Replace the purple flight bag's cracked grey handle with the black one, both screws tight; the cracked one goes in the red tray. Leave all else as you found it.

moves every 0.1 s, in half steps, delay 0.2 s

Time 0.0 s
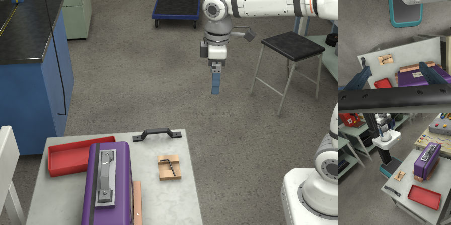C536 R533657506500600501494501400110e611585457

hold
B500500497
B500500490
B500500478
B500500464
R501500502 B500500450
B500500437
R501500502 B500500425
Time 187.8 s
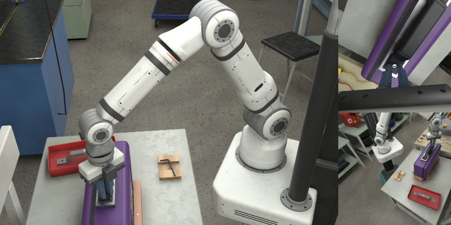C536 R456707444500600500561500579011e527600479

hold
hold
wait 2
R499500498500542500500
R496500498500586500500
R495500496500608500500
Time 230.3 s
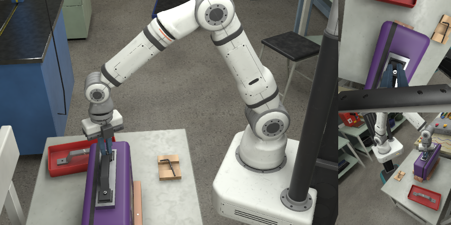C536 R451707486499600500595501531009e528597496

R506500498500622500500
R505500496500622500500
R504500495500614500510
R502500496500574500504
R499500498500522500500
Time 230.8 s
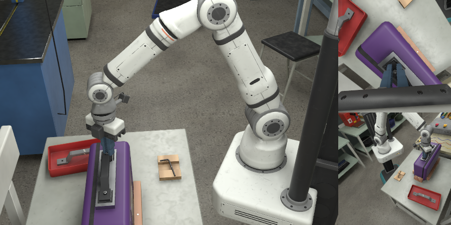C536 R453707486500600500572500430009e529596496

R498500501500458500500
R497500502498410501500
R494500505498386501500
R494500505500380500500
R494500502500380500500
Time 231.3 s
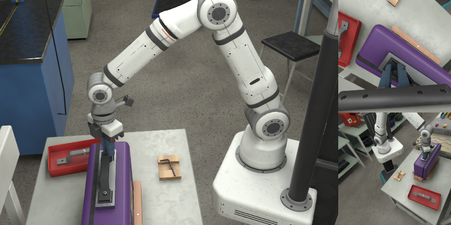C536 R452707486499600500584500445013e528596496

R494498499500380500500
R494498499500380500500
R493500498500380500500
R495502496500380500500
R496500495500388500487
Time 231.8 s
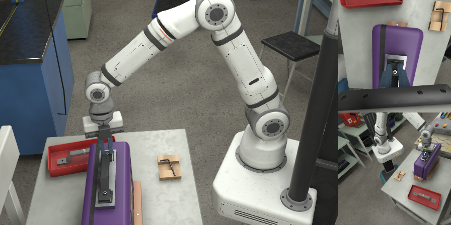C536 R451707486500600500588500547013e527597496

R499500496500428500500
R500500497500472500500
hold
R501500502500508500500
R502500503500546500500
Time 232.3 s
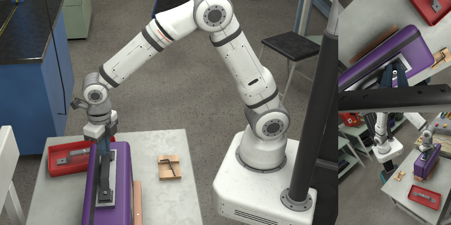C536 R450707485500600500543500590009e526597495

R504500505500588500500
R505500504500612500500
R505500504500616500500
R506500501500618500500
R506500501500618500500
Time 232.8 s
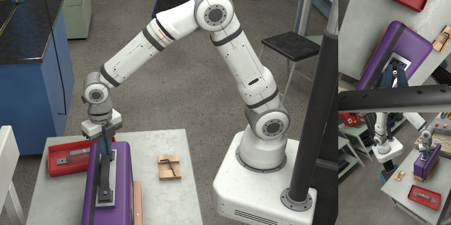C536 R451707486500600500587500549009e527597496

R507500500500618500500
R506500498500616500500
R505500496500616500500
R505500496500610500510
R503500498500572500504
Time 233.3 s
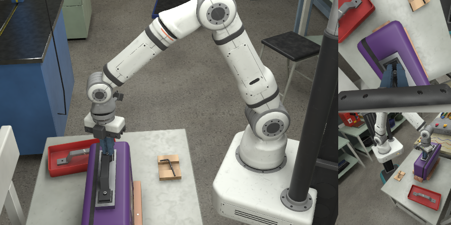C536 R452707486499600500586500449009e529596496

R500500500500522500500
R498500501500460500500
R497500502500412500500
R495500504500388500500
R494500502500384500500
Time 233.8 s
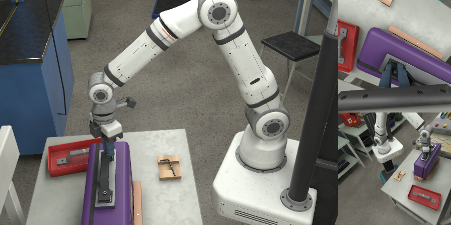C536 R453707486499600500580500439013e529596496

R493500500500386500500
R493498500500386500500
R494498499500384500500
R494500499500384500500
R495500496500384500500
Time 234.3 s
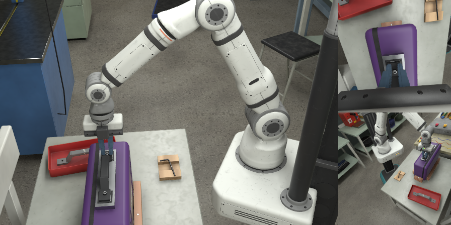C536 R451707486500600500596500527013e527597496

R496500495500392500487
R499500496500430500500
hold
R500500500
hold
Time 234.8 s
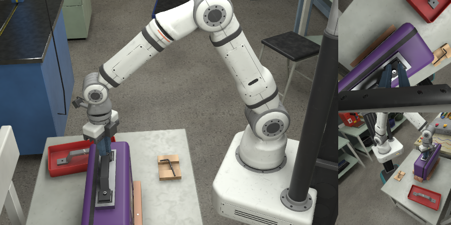C536 R450707485500600500546500589009e526597495

hold
R501500502500508500500
R502500503500544500500
R504500505500584500500
R505500504500608500500
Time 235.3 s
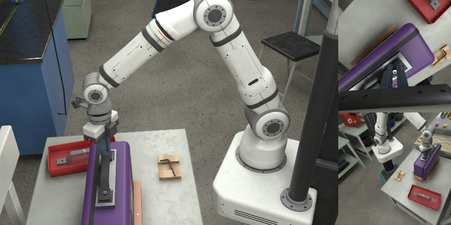C536 R450707485500600500556500583008e526597496

R505500504500612500500
R507500502500614500500
R506500501500614500500
R507500500500612500500
R506500498502612499500
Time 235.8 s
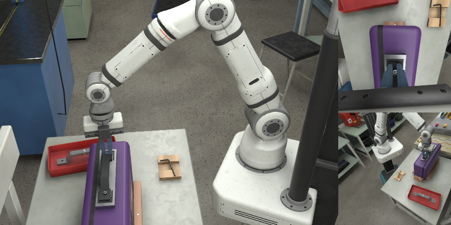C536 R452707486500600500599500489008e528596496

R505500496502614499500
R505500496500606500510
R503500498500568500504
R500500500500528500500
hold
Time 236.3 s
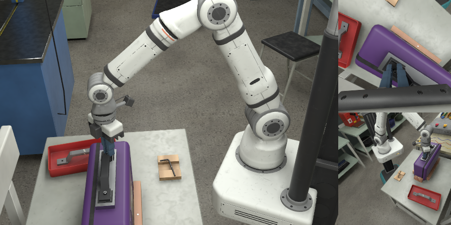C536 R453707486500600500563501422018e529596496

hold
hold
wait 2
R498500501500456500500
R497500502500412500500
R495500504500390500500
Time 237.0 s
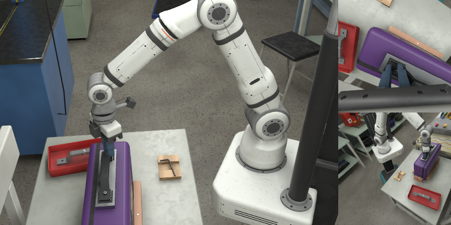C536 R453707486500600500562500422013e528596496

R494500502500388500500
R493500500500388500500
R493500500500390500500
R494500499500390500500
R496500498500388500500
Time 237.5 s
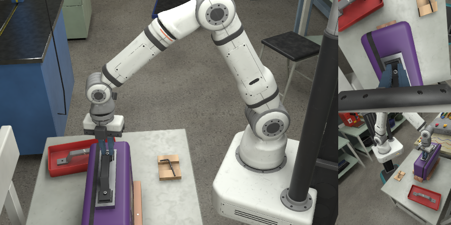C536 R451707486500600500600500507012e527597496

R496500495500388500500
R496498495500396500487
R498498497500432500500
hold
hold
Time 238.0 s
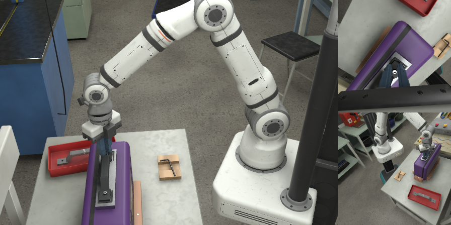C536 R450707485500600500553500585012e527597495

R501500502500508500500
R502500503500544500500
R504500505500582500500
R505500504500604500500
R505500504500608500500
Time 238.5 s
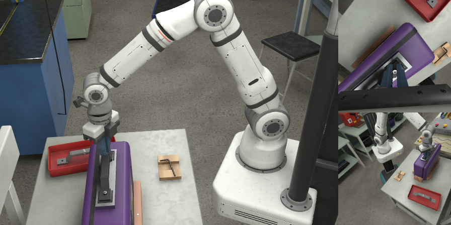C536 R450707486500600500565500576008e527597496

R506500501500610500500
R506500501500610500500
R506500498500610500500
R506500498500610500500
R505500496500610500500
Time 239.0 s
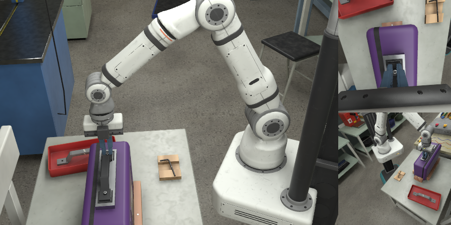C536 R452707486500600500598500480008e528596496

R503500498500602500510
R502500499500566500504
hold
R500500500500504500500
hold
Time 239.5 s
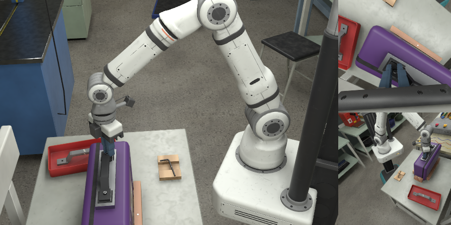C536 R453707486500600500564500423018e529596496

hold
R500500500500492500500
R498500501500458500500
R497500502500418500500
R495500504500396500500
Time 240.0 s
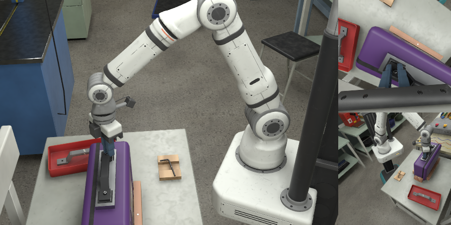C536 R453707486500600500572500430012e528596496

R494500502500392500500
R493498500498392501500
R494500499498390501500
R494500499500390500500
R496500498500392500500
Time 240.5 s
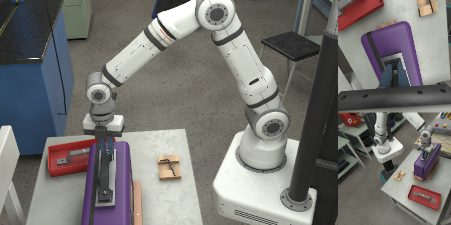C536 R451707486500600500600500508012e527597496

R495500496500392500500
R496500495500398500488
R498500497500434500500
R499500498500474500500
hold
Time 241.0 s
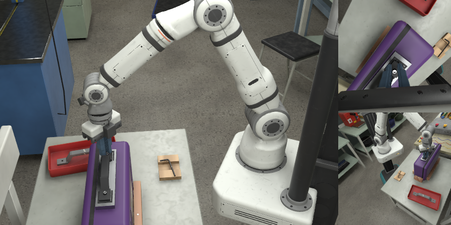C536 R450707485500600500554500584009e526597495

hold
hold
R502500503500542500500
R504500505500586500500
R506500505500606500500
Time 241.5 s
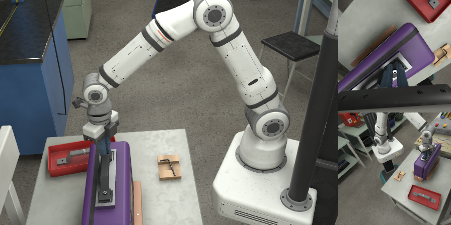C536 R450707486500600500565500576009e526597496

R505500504500608500500
R507500502500608500500
R506500501502608499500
R507500500502608499500
R506500498500608500500
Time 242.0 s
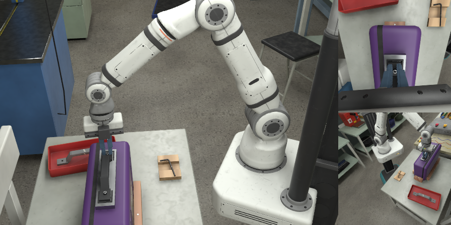C536 R451707486500600500600500499009e528597496

R506500498500608500500
R505500496500600500500
R503500498500566500500
hold
hold
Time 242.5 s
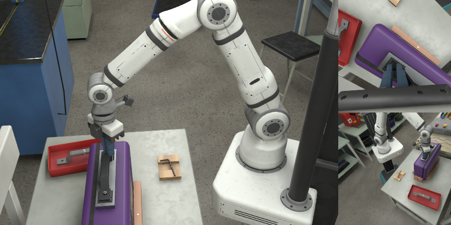C536 R453707486500600500566500425008e529596496

hold
R500500500500500500510
R500500500500500500504
hold
R500500500
hold
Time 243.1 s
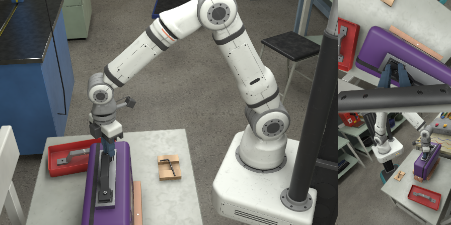C536 R453707486500600500564500423016e529596496

hold
R498500501500474500500
R497500502500428500500
R495500504500392500500
R492498503500380500500
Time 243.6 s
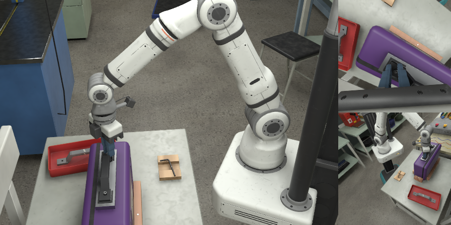C536 R453707486500600500573500432013e528596496

R493498500500378500500
R493500500500376500500
R496500501500402500487
R497500500500450500500
R500500500500486500500
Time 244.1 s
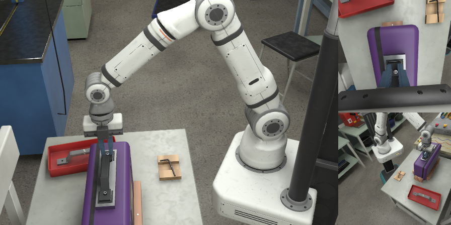C536 R451707486500600500595500531012e527597496

hold
hold
hold
hold
hold
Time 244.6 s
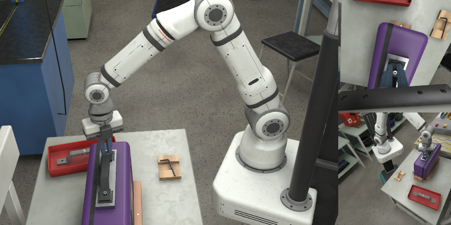C536 R451707486500600500591500542008e527597496

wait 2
R503500500500548500500
R506500501500596500500
R507500500500622500500
R506500498500622500500
R505500496500622500500
R504500495500616500500
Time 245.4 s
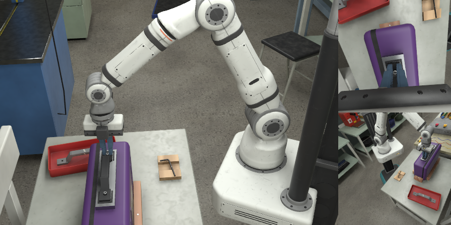C536 R452707486500600500598500479008e528596496

R502498496500576500500
R500500500500496500500
hold
hold
hold
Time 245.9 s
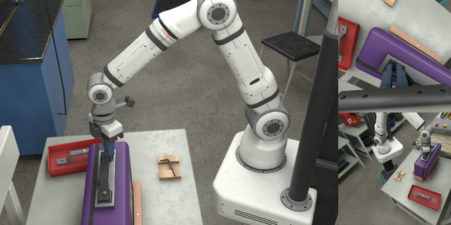C536 R453707486500600500575500434008e528596496

hold
R499500498500500500510
R499500496500500500507
R498500494
hold
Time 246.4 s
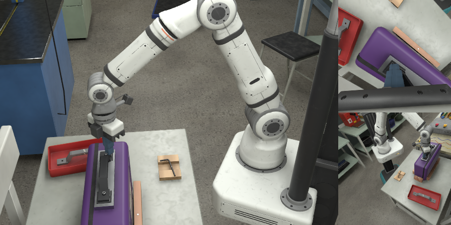C536 R453707486500600501575500434002e528596496

hold
hold
R500490500
R500478500
R500460500
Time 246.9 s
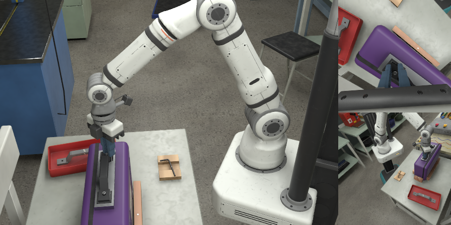C536 R453707486500600500575500434014e528596496

R500446500
R500448500
R500458500
R500478500
hold
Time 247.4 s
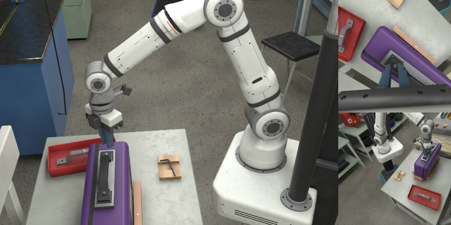C536 R453695486500600500575500434014e534594496

hold
hold
B497500500
B488500500
B475500500
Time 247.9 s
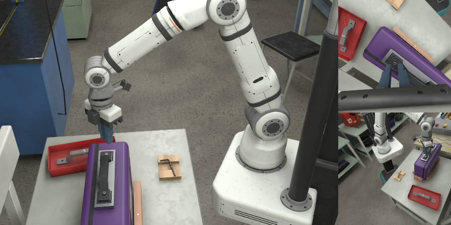C536 R453695486500600500575500434014e534593496

B463500500
B455500500
B452500500
B454500500
B459500500
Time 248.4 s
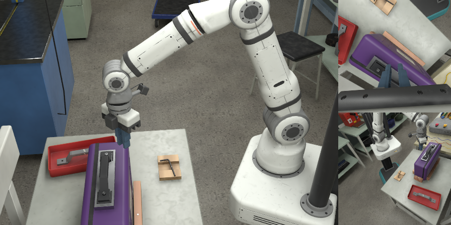C536 R470694478500600500575500434014e552593489

B468500500
B481500500
hold
hold
hold
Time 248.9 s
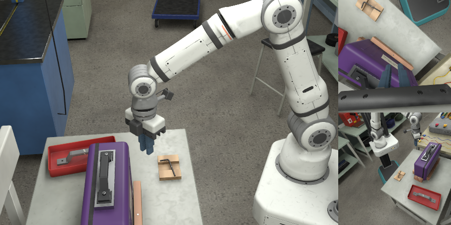C536 R483694473500600500575500434014e564593484

hold
hold
hold
R504510512500494500500
R508524527500488500500
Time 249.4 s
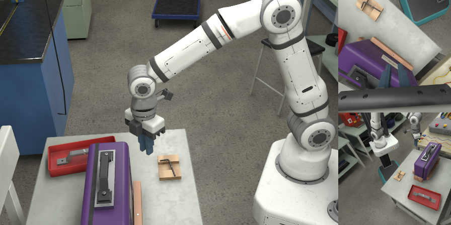C536 R483694473500600500575500434014e564593484

R513546550500478500500
R518562567500470500500
R522574579500464500500
R521578584500462500500
R523580586500460500500
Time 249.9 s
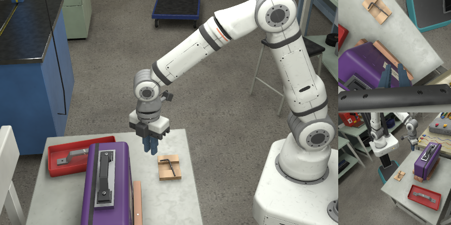C536 R487709489500600500589500454014e561595488

R523578586500460500500
R523578586500460500500
R521578584500460500500
R521580584501460502500
R523578586501460502500
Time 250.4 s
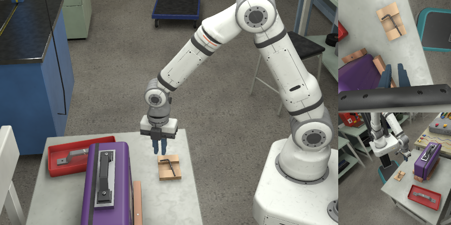C536 R492730511500600499599500488014e552600498

R524578585501462502500
R522576581500462500500
R518572569500468500500
R514562555501474502500
R507544532501484502500
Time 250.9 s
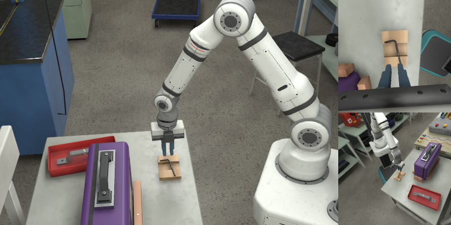C536 R497748529500600499598500518014e542610513

R504524515
R501510504
hold
hold
hold
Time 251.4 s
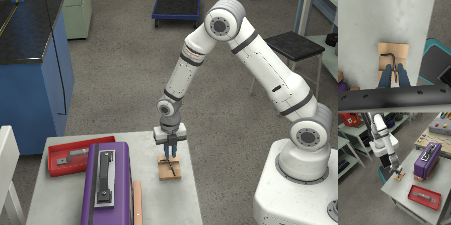C536 R498754534500600500597500525014e539614517

R500506497
R499516496502498499500
R500526493
R500532493
R501532494
R500528497
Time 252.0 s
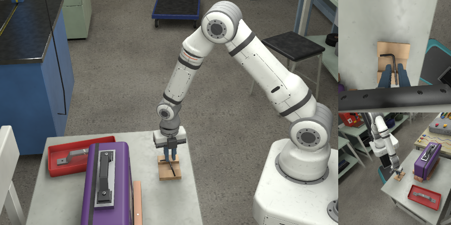C536 R498759533500600500597500526014e536617517

R500522500
R500516500
R500508500
hold
hold
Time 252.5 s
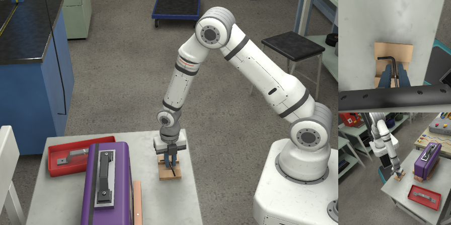C536 R498764533500600500597500526014e532621518

R500500500500500500497
hold
hold
R500498500500500500497
hold
R500500500500500500497
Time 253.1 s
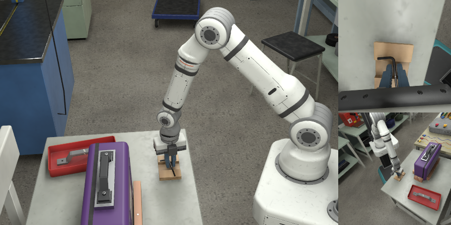C536 R498764533500600500597500526006e532621518

hold
hold
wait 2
R500494500500500500507
R502486499
R507480500503502490500
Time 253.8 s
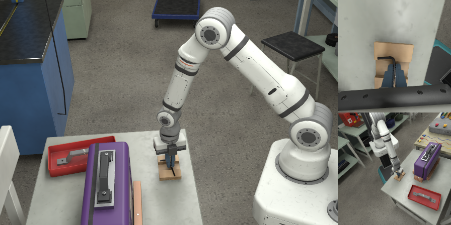C536 R498764533500600500597500526005e533621518

R514478499504504479500
R523480500506506465500
R532484503510510454507
R541488504511510449500
R545490503513512448500
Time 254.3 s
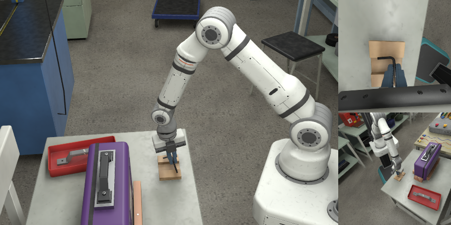C536 R503759533522597504595477521005e531621515

R552492503508512448500
R555498503508512451500
R542510503505510464500
R524518502503506478500
R510520500
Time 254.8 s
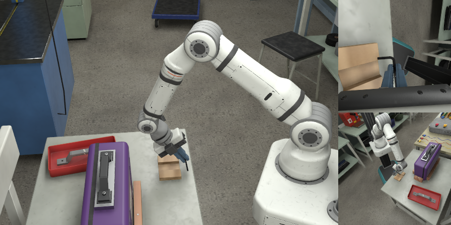C536 R515759533562578506578438508005e523632516

R500518500
R493512498
R489508498501500502500
R489502498500500510500
R492498499499500521500
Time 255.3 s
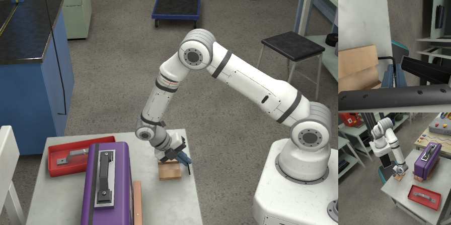C536 R515763533564577506576436507005e520637516

R492494499496500528500
R492494499496500528500
R490494500496500528500
R490494500496500528500
R489496498496500528500
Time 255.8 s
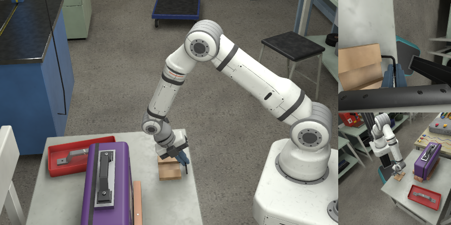C536 R513762533545589505589454508005e526627516

R489496498499500528500
R489496498499500528500
R489496498496500528500
R489498498496500528500
R489500498496500528500
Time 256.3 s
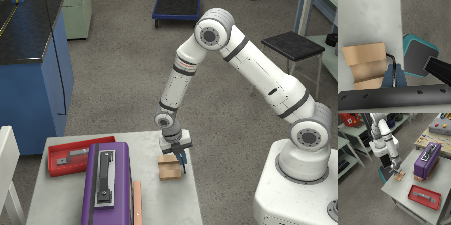C536 R510761533520598502598480509005e533620517

R489500498496500528500
R490500500499500526500
R496500501505498519500
R502502499511498512500
R503502498513498508500
